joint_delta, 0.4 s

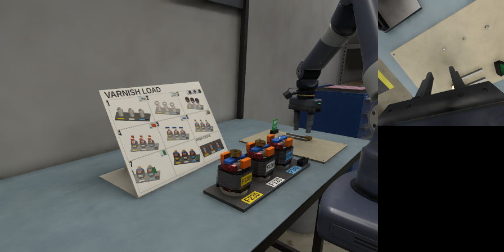R joints 43 38 88 0 54 58, 395 -309 74, 0 0 -100, 98 -18 0, 42. Torso joints 528. Base. Camera 8 691 331, 70 -67 -25, -70 -72 0

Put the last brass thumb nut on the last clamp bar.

R564602357501540329500 B500500500
